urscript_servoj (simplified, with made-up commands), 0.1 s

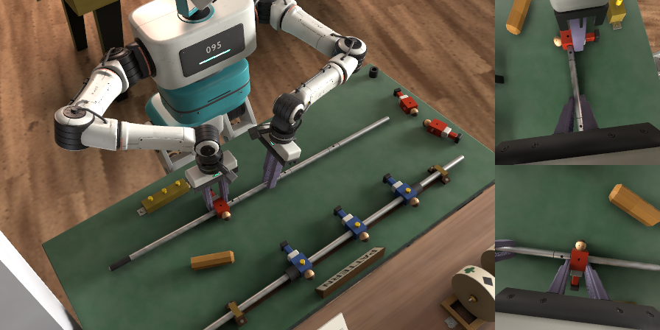R joints 112 42 -117 112 -80 74 66, 420 -187 15, 0 -2 -100, -3 -100 2, 34. L joints 81 18 -80 94 86 -83 -16, 445 -30 20, 0 -26 -96, -100 2 0, 15. Torso joints 302. Base. Camera 1186 -495 1172, -56 30 -77, 55 84 -7
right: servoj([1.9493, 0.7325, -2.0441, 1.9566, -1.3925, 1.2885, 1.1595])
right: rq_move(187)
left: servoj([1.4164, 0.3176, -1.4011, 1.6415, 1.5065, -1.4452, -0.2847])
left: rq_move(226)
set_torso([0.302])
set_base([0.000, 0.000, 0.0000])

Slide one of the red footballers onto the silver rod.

right: servoj([1.9313, 0.6552, -2.0202, 1.9355, -1.3834, 1.2754, 1.2156])
right: rq_move(207)
left: servoj([1.4156, 0.3213, -1.3982, 1.6454, 1.5078, -1.4423, -0.2850])
left: rq_move(255)
set_base([0.000, 0.000, -0.0004])
